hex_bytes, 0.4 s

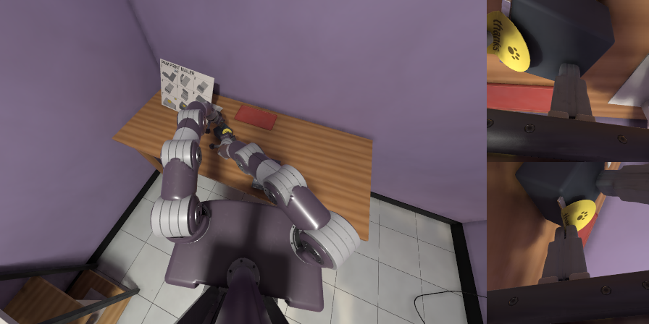R -85 798 619, 1 52 85, -36 -79 49, 0. L -141 794 696, 22 92 34, -84 0 54, 0. Base. Camera 1591, 0 88 48, 100 0 0

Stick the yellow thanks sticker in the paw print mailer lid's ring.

7CE7E87AE90E7E673EFF7800800800800800800FFF800800800
